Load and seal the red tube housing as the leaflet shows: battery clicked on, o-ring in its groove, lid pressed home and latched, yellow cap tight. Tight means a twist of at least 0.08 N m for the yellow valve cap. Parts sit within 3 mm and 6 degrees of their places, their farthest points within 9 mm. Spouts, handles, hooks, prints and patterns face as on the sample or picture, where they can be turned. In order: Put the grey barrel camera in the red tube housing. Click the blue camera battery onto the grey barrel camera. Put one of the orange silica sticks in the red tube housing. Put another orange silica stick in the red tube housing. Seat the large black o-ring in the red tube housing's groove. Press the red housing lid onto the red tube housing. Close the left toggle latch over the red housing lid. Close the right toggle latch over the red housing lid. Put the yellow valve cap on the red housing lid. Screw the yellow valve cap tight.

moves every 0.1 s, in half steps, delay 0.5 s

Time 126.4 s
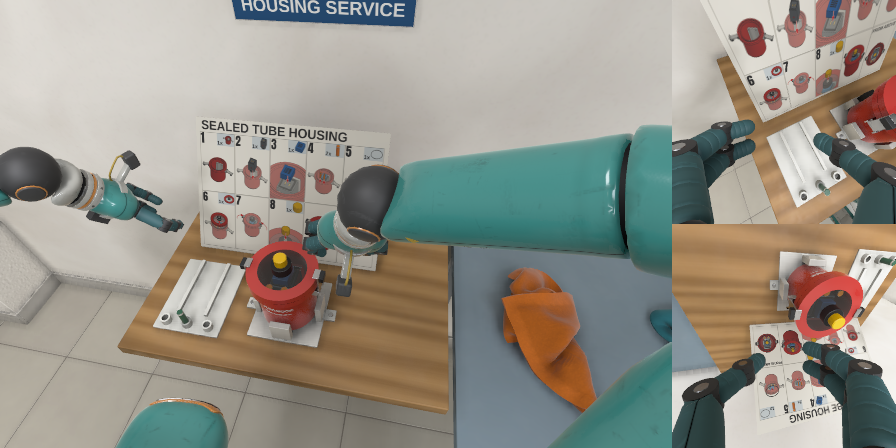C548 R499617339486587547402481505040t500471645i512528647m488528647e556531266 L416630368536582544577500437060t500540638i512462639m488462639e334570301

hold
hold
hold
hold
hold
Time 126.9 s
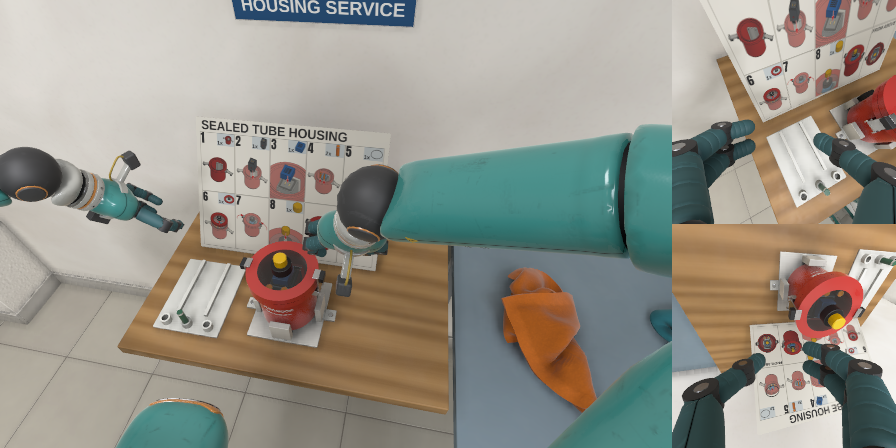C548 R499617339486587547402481505040t500471645i512528647m488528647e556531266 L416630368536582544577500437060t500540638i512462639m488462639e334570301

hold
hold
hold
hold
hold
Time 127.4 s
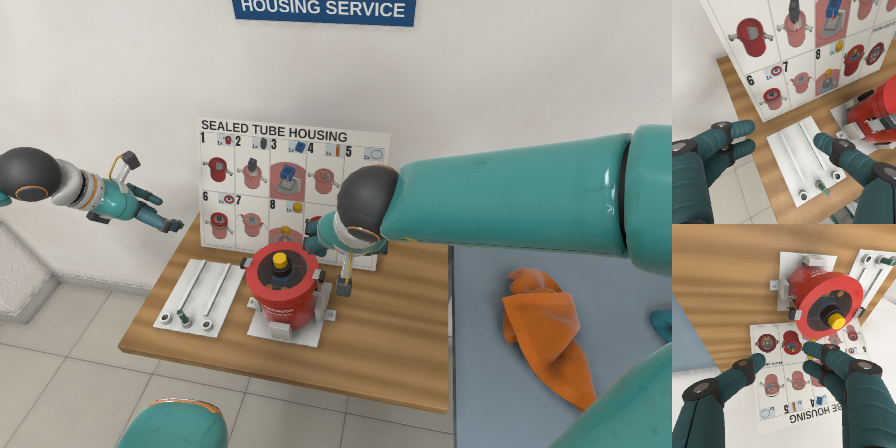C548 R499617339486587547402481505040t500471645i512528647m488528647e556531266 L416630368536582544577500437060t500540638i512462639m488462639e334570301

done
